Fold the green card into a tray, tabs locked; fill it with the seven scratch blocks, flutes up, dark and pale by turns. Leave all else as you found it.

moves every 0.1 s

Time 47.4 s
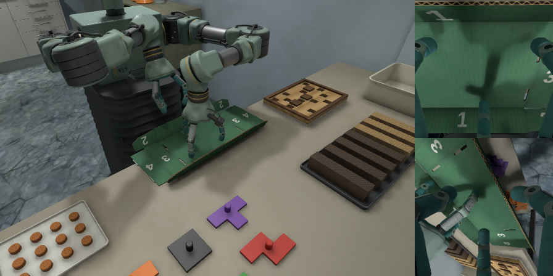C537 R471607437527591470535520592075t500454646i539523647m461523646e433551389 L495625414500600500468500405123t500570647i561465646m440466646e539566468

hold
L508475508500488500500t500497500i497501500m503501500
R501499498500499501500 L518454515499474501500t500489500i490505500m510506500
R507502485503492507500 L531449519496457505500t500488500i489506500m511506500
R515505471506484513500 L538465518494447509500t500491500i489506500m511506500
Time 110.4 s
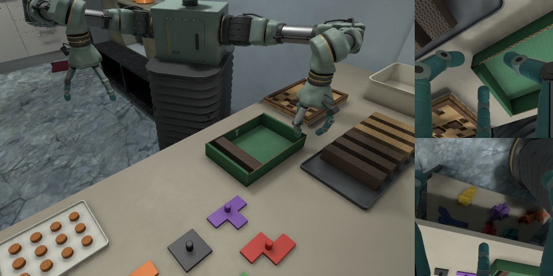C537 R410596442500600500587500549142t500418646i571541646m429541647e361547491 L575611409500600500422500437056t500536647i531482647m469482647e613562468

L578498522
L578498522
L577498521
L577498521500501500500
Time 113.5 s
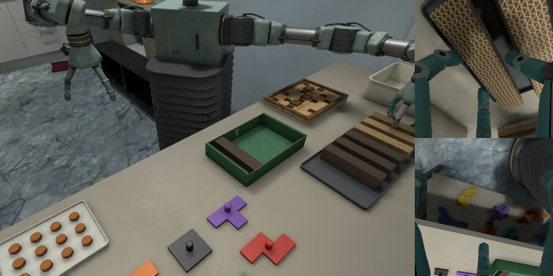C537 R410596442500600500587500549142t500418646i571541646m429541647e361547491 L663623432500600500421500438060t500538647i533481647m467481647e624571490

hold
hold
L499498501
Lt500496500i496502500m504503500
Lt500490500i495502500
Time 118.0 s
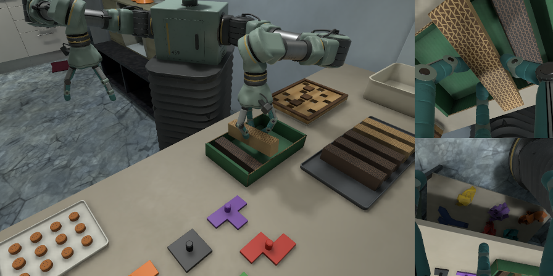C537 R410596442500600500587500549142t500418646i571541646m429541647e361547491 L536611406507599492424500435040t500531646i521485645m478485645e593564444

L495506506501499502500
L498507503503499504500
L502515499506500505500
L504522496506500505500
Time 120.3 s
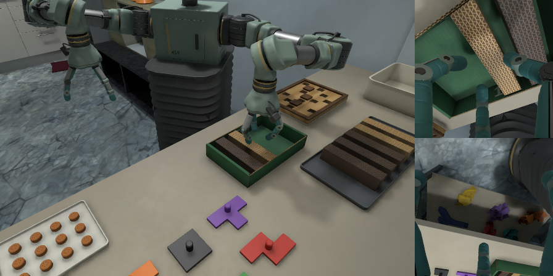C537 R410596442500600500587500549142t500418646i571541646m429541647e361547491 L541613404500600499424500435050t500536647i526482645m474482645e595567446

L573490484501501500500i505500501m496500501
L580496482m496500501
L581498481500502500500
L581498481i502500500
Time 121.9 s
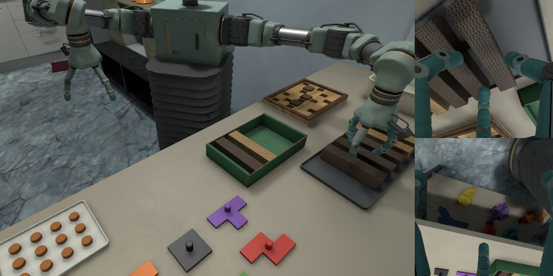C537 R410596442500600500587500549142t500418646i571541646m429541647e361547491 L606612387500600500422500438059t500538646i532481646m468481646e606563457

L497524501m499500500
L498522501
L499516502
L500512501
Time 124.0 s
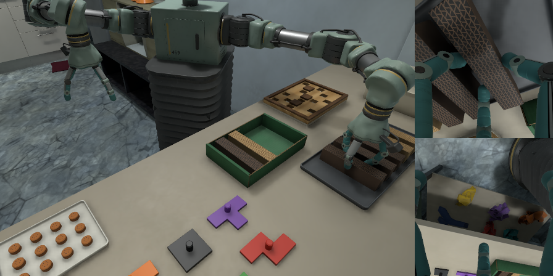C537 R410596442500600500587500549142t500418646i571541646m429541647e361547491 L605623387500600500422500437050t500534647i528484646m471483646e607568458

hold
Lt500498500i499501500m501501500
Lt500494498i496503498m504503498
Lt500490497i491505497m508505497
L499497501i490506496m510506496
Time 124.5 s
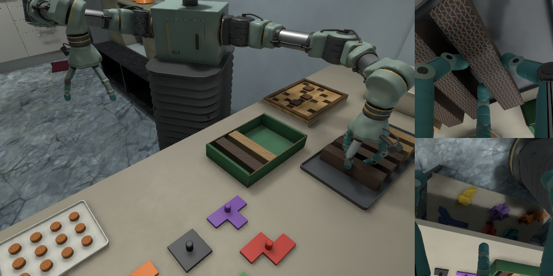C537 R410596442500600500587500549142t500418646i571541646m429541647e361547491 L605623387500600500422500437043t500532647i524485646m476485645e607568458

L499491501t500490497m509506497
L499483501t500489497i494507498m506506498
L499468502i497507499m503506499
L495457504m503507499
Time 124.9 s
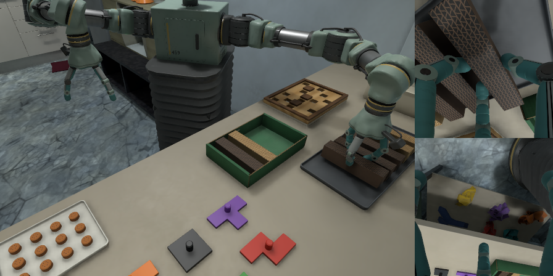C537 R410596442500600500587500549142t500418646i571541646m429541647e361547491 L605619387500600500422500437038t500532647i520486645m480485645e607566458

L478456512499500499500
L458466521499500498500
L441481529498499497500t500490497i497508498m502508498
L433491532498499498500
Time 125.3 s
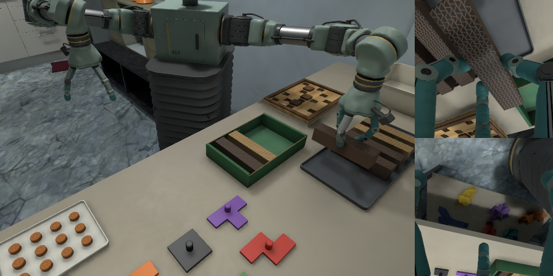C537 R410596442500600500587500549142t500418646i571541646m429541647e360547491 L594606393502600498422500437038t500532647i521486645m480486645e609562461

L430497534498499498500
L429499534498499498500
L429499534498499498500
L429499534498499499500i499508498m502507498
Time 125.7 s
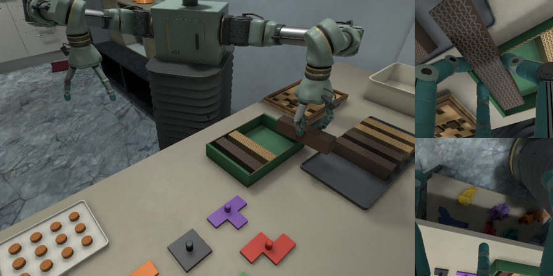C537 R410596442500600500587500549142t500418646i571541646m429541647e361547491 L570605404505600495423501436038t500532647i520486645m479486645e609563461

L431499533498499499500
L437499531498499499500
L457499521
Lm500507498
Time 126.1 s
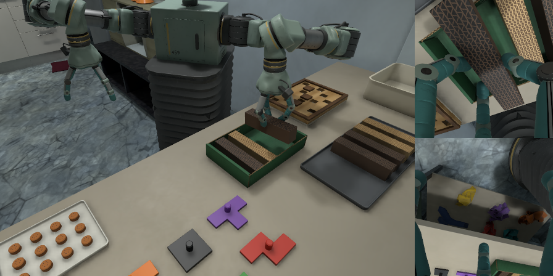C537 R410596442500600500587500549142t500418646i571541646m429541647e361547491 L549605414507599492424500435038t500533647i521487645m479486645e603562454

L496499503
hold
hold
hold
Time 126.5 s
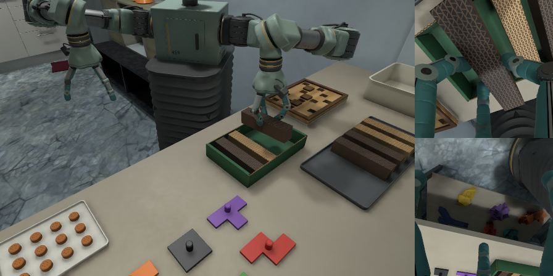C537 R410596442500600500587500549142t500418646i571541646m429541647e361547491 L547605415507599492424500435038t500533647i521487645m479487645e603562453

hold
L499499501
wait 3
L501510500
L501519500
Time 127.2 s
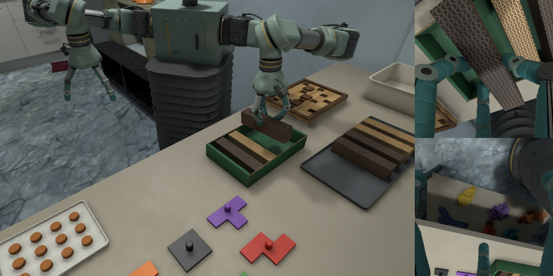C537 R410596442500600500587500549142t500418646i571541646m429541647e361547491 L547606415507599492424500435038t500533647i521487645m479487645e603563453

L499520503
L496511506
L496505506501500502500
L498507503504500504500
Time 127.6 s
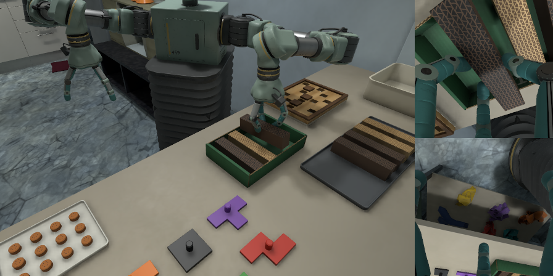C537 R410596442500600500587500549142t500418646i571541646m429541647e361547491 L546612416507600493424500435038t500533647i521487645m479487645e603566454

L502515499506500505500i494505497m506504498
L504523496506500505500
L505525496504500504500
L504522497
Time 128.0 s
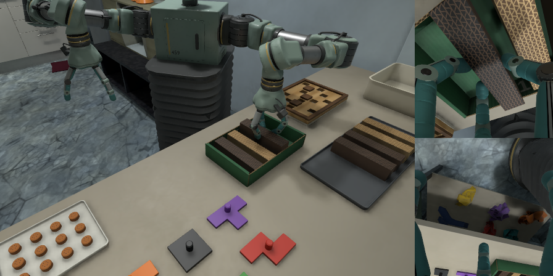C537 R410596442500600500587500549142t500418646i571541646m429541647e361547491 L547618415501600499424500435037t500532647i520486645m481486644e604570455

L502514498
hold
hold
hold
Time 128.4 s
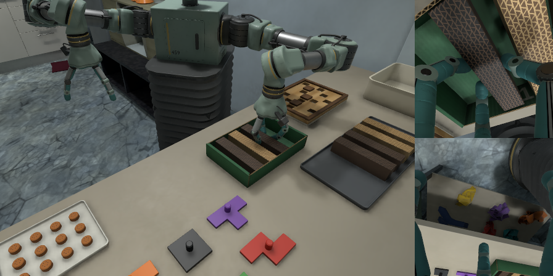C537 R410596442500600500587500549142t500418646i571541646m429541647e361547491 L547623414500600500424500435037t500532647i519485645m481485644e605571455

R500499501
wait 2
Lt500495499i498503499m502503499
L500498502t500499500i499500500m501500500
L501496502t500502500i501499500m499499500
L501492502t500503500i503499500m497499500
L500477501t500504500i504499500m496499500
L503463501i504498500m496498500
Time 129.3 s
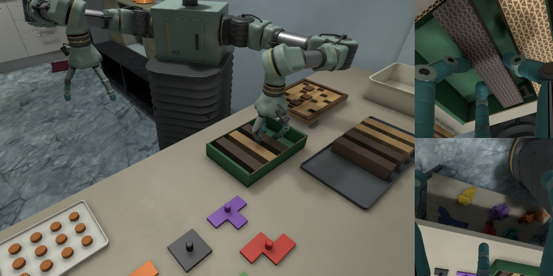C537 R410596442500600500587500549142t500418646i571541646m429541647e361547491 L548621415500600500424500435043t500536647i521484645m479484645e605570455

L523464503t500501500i506498501m494498501
L548477506i506498501m493498501
L568491507i506499501m494499501
L575496508t500499500i505499501m495499501
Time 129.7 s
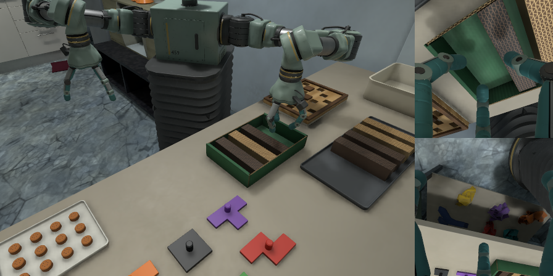C537 R410596442500600500587500549142t500418646i571541646m429541647e361547491 L561611416500600500424500435052t500537647i528482646m472482646e611567464

L575498507i503500501m497500501
L574498508500501499500
L573499507
L574498508
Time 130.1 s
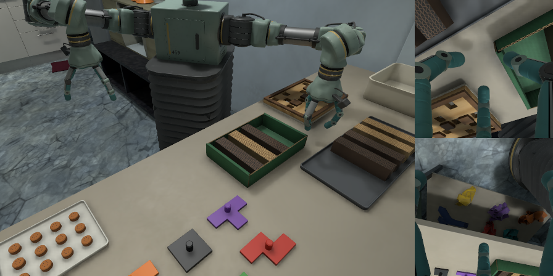C537 R410596442500600500587500549142t500418646i571541646m429541647e361547491 L588611418500600500423500436055t500536647i531482647m469482646e620568479

L574498508
L574498508
L574499507
L574498507
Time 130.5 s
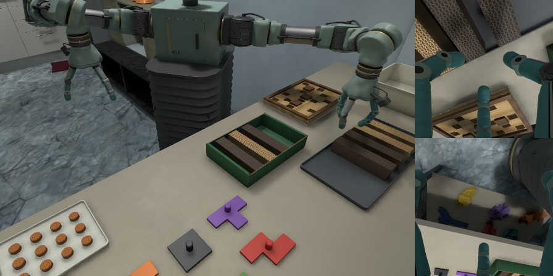C537 R410596442500600500587500549142t500418646i571541646m429541647e361547491 L614611420500600500423500436055t500536647i531482647m469482646e623569488

L574498507500501499500
L573498508
L570498507
L564498506
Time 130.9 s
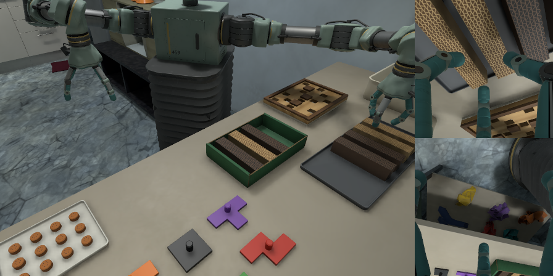C537 R410596442500600500587500549142t500418646i571541646m429541647e361547491 L638611421499600500423500436055t500536647i531482647m469482646e623569488

L543498504
hold
hold
hold
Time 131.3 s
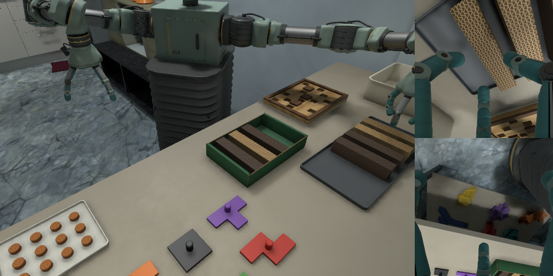C537 R410596441500600500587500549142t500418646i571541646m429541647e361547491 L652611423500600500423500436055t500536647i531482647m469482646e622568484

hold
L497510502500502500500t500502500i502499500m498499500
L496521502500503500500
L497526503i502499500m498499500
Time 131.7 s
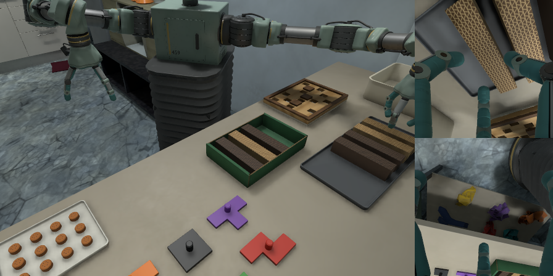C537 R410596442500600500587500549142t500418646i571541646m429541647e361547491 L652613423500600500422500437057t500537647i531482647m469482646e622569486

L498522502
L499516501
L499512501
L499506501
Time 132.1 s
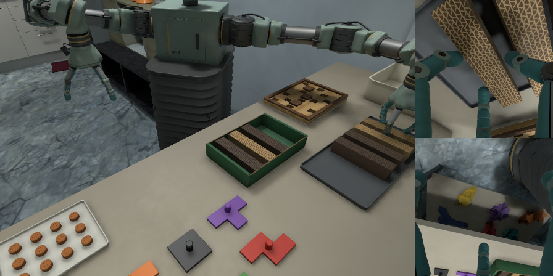C537 R410596442500600500587500549142t500418646i571541646m429541647e361547491 L651622423500600500421500438059t500538647i533481647m467481646e623569487

hold
hold
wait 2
Lt500495500i496502500m503502500
Lt500494500i496503500m508505500
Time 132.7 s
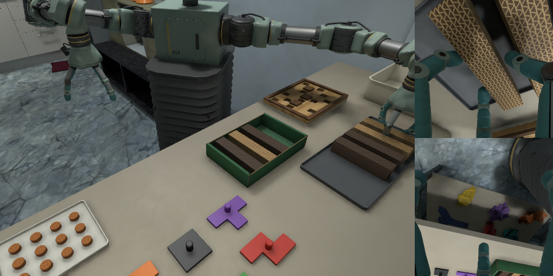C537 R410596442500600500587500549142t500418646i571541646m429541647e361547491 L651623423500600500421500438058t500537647i532481647m468481646e623569487

Lt500494500i496503500m504502500
Lt500494500i496503500m504502500
Lt500499500i496503500m499500500
Lt500498499i498501500m500501500
Lt500495498i496503498m505504498
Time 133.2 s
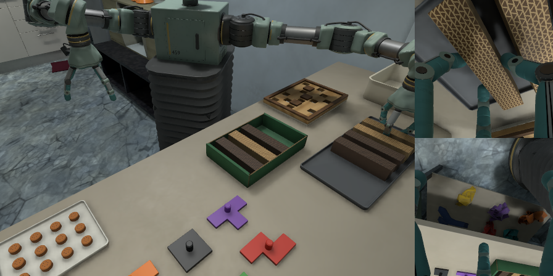C537 R410596442500600500587500549142t500418646i571541646m429541647e361547491 L651623423500600500421500438049t500532647i528484647m472483647e623569488

Lt500491497i492505497m510506497
L499497501t500489497i490507496m512507496
L499491501t500489497m509507497
L499483501t500489497i494507498m506507498
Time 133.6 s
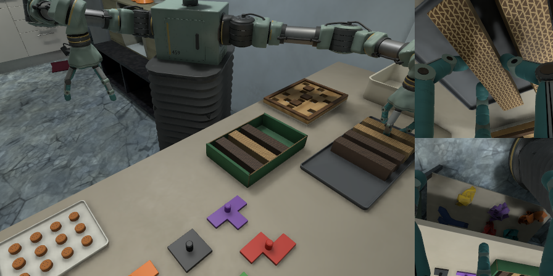C537 R410596442500600500587500549142t500418646i571541646m429541647e361547491 L651622423500600500421500438040t500531647i523484645m478484645e623569487

L498467501i496507498m503507498
L494456501m503508498
L475456501
L453467501499499499500i497508498m503508498
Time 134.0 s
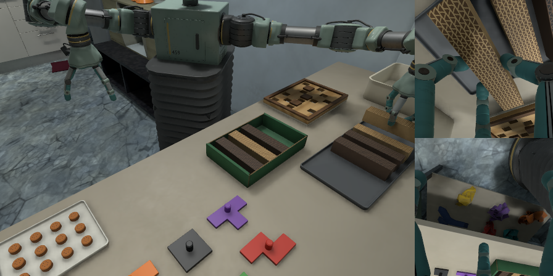C537 R410596442500600500587500549142t500418646i571541646m429541647e361547491 L649610423500600500421500438040t500531647i523485645m478485645e622568486

L433481501499499498500
L425491502498499498500
L421497502498499499500i493506497m506506497
L421500502498499499500
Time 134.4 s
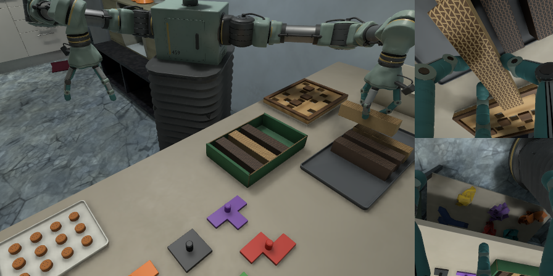C537 R410596442500600500587500549142t500418646i571541646m429541647e361547491 L624605423503600497422501437040t500531647i523485645m478485645e624568491

L420500501
L420500501499499500500
L420499501498499500500
L421499501498499499500
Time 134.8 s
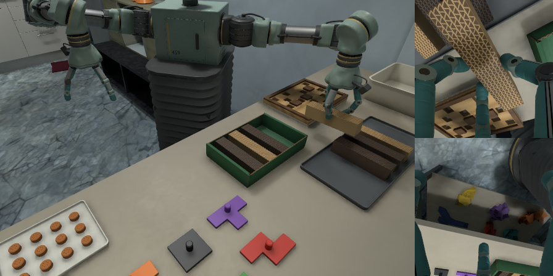C537 R410596442500600500587500549142t500418646i571541646m429541647e361547491 L600605423505600496423501437039t500531647i521485645m479485645e623568486

L421499502498499499500
Re501500499 L422499502498499499500e480496454
L425499501
L431498501498499499500
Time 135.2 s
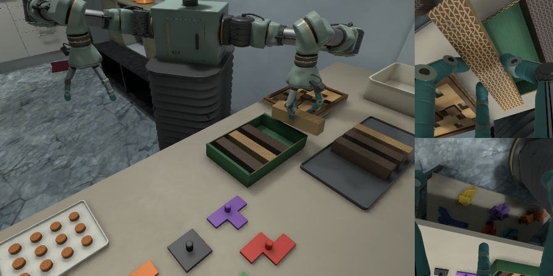C537 R410596442500600500587500549142t500418646i571541646m429541647e361547491 L569605423507600493423501436039t500531647i521485645m479485645e616567472

L453498502
L477498502
hold
hold
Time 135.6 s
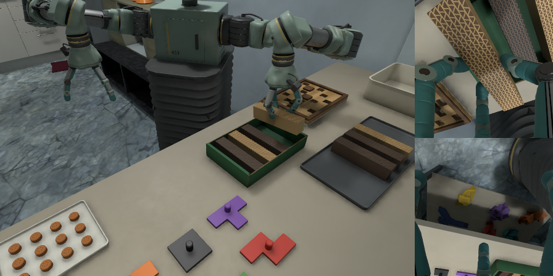C537 R410597441500600500587500549142t500418646i571541646m429541647e361547491 L557605424508599492424501435039t500531647i521485645m479485645e611566463

L500499501500500501500
hold
hold
L501510500
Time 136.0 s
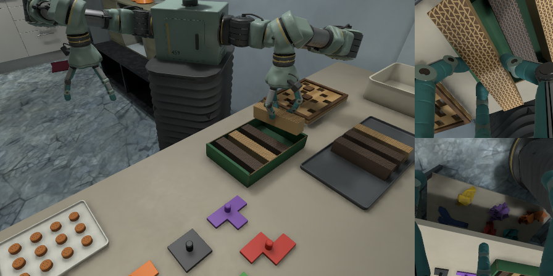C537 R410596442500600500587500549142t500418646i571541646m429541647e361547491 L557605424507599492424500435039t500531647i521485645m479485645e611567463

L502519501
L499520505
L495511508
L495506506502500502500
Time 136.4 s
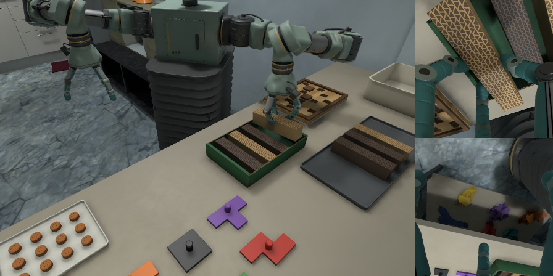C537 R410596442500600500587500549142t500418646i571541646m429541647e361547491 L558611424507599492424500435039t500531647i521485645m479485645e612569464

L498507502504500504500
L502515498506500505500
L504522496506500505500
L505525496504500504500
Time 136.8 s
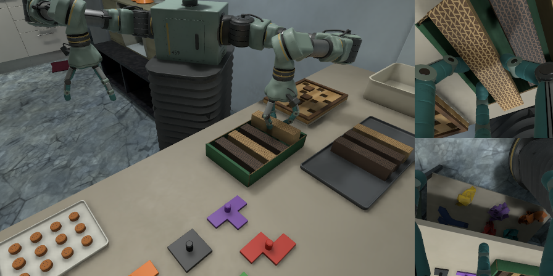C537 R410596442500600500587500549142t500418646i571541646m429541647e361547491 L557617424502600498424500435039t500531647i521485645m479485645e612571465

L504523497
L502514499
hold
hold
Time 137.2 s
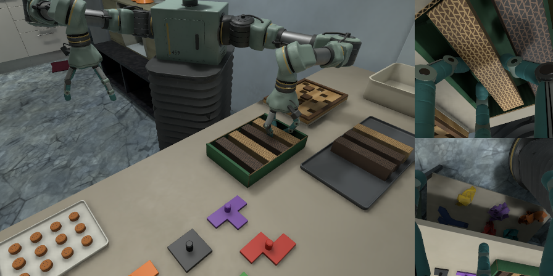C537 R410596442500600500587500549142t500418646i571541646m429541647e361547491 L558623423500600500424500435039t500531647i521485645m479485645e613573467

hold
L499497502497500502500t500495498i498503499m503503499
L500495503494500506500t500499500i499500500m500500501
L501494504488500514500t500501500i501499500m499499500
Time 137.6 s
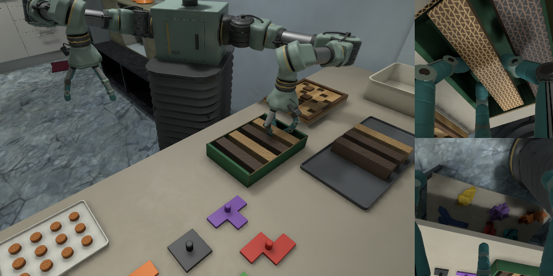C537 R410596441500600500587500549142t500418646i571541646m429541647e361547491 L558623423497600497424496435040t500532647i521484645m479484645e614573469

L503493505482500521500t500503500i503499500m497499500
L496493499482500520500t500504500i504499500m496499500
L485495489488500514500t500504499i506498500m494498500
L473498479t500502500i506499501m494499501
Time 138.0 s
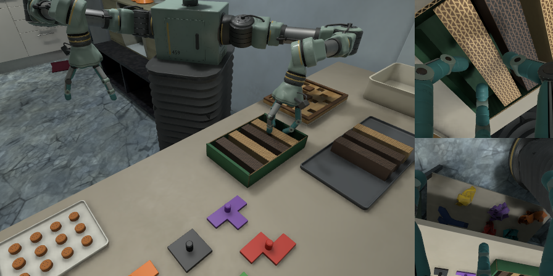C537 R410596442500600500587500549142t500418646i571541646m429541647e361547491 L557621423476595479428468439048t500536647i524483645m475483645e621570483

L468500473498500503500i506499501m495499501
L467500473i504500501m496500501
L468499474498500501500i503500501
L475498481
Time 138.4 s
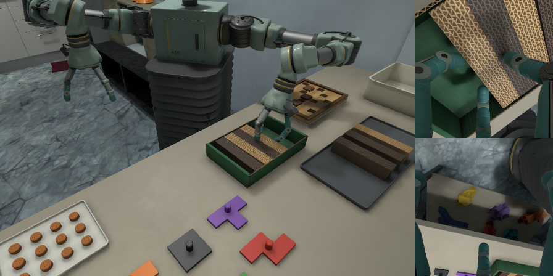C537 R410597441500600500587500549142t500418646i571541646m429541647e361547491 L545621413473594477429465439055t500537647i530482646m470482646e615574470

L485498490
L496496498500500499500m499500500
L501492502502500498500
L502483503506500494500
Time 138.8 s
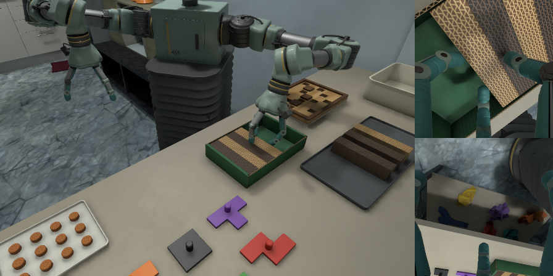C537 R410596442500600500587500549142t500418646i571541646m429541647e361547491 L542620410474594478428466439056t500537647i531482647m469482646e613575466

L502472502511500488500
L515470499511500486500
L537477494509500489500
L558488491505500493500
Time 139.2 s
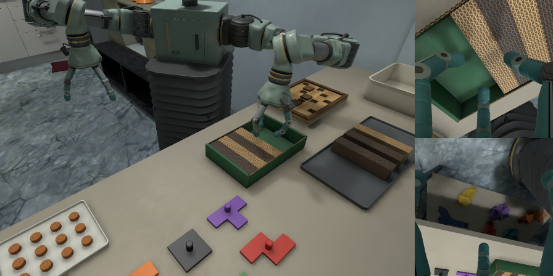C537 R410597441500600500587500549142t500418646i571541646m429541647e361547491 L547612409487599489425483436056t500537647i531482647m469482646e608571459

L570495489504500496500
L572498489503501496500
L572499488503501496500
L570499487503501496500
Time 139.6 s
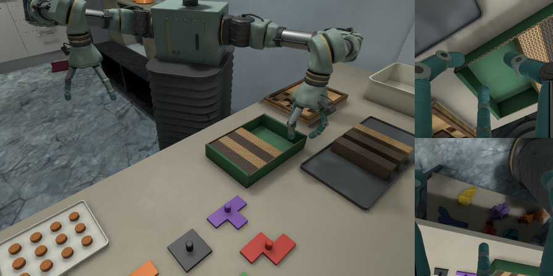C537 R410596442500600500587500549142t500418646i571541646m429541647e361547491 L572611405492599493424489436056t500536647i531482647m469482646e613569467

L570498487503500496500
L570498488503500495500
L570498488502501495500
L568498489502501495500
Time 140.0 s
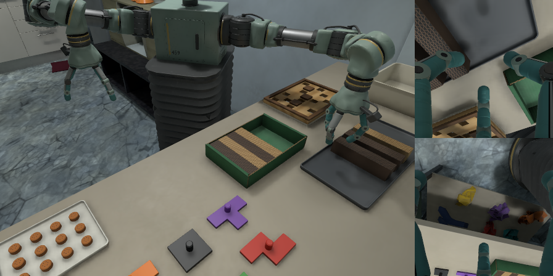C537 R410596442500600500587500549142t500418646i571541646m429541647e361547491 L598611400496600498423495436056t500536647i531482647m469482646e615568469

L566498489502501496500
L550498492502500497500
L528498495
hold
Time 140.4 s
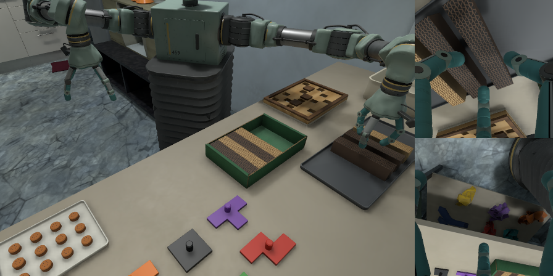C537 R410596442500600500587500549142t500418646i571541646m429541647e361547491 L616611397499600500423499436056t500536647i531482647m469482646e612566466

hold
hold
L499500501500501499500i501500500m499500500
L500510501t500502500i502499500m498499500
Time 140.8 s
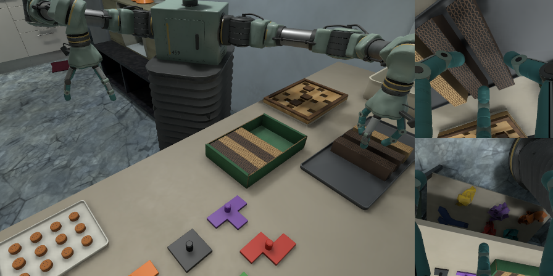C537 R410596442500600500587500549142t500418646i571541646m429541647e361547491 L617611396500600500423500436056t500536647i531482647m469482646e612566465

L500520500500502499500
L500524501
L499521501
L499516501
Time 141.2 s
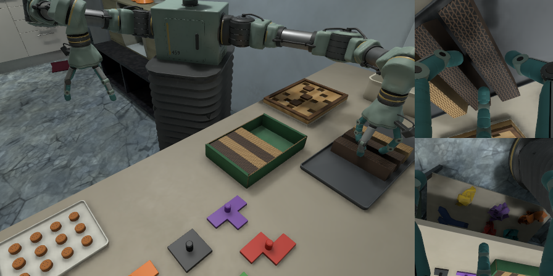C537 R410596442500600500587500549142t500418646i571541646m429541647e361547491 L617619396501600500422501438060t500538647i533481647m467481646e613569466

L498512501
L499507501
hold
hold
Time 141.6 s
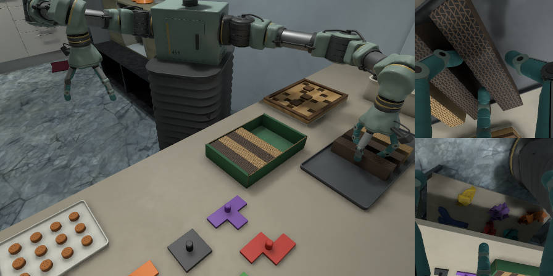C537 R410596442500600500587500549142t500418646i571541646m429541647e361547491 L617623396501600500422501438060t500538647i533481647m467481646e613570466

hold
hold
hold
L500497502
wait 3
Lt500495500i496502500m503502500
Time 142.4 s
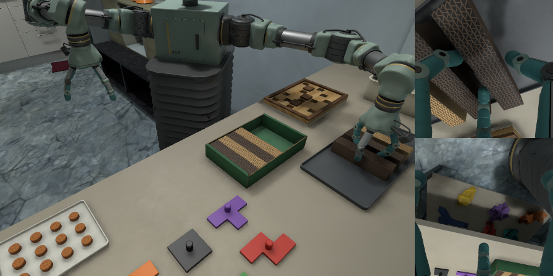C537 R410596442500600500587500549142t500418646i571541646m429541647e361547491 L617622396501600500422500438060t500538647i533481647m467481646e613570467

Lt500494500i496503500m509505500
Lt500494500i496503500m504502500
Lt500494500i496503500m504502500
Lt500499499i495502500m503502500
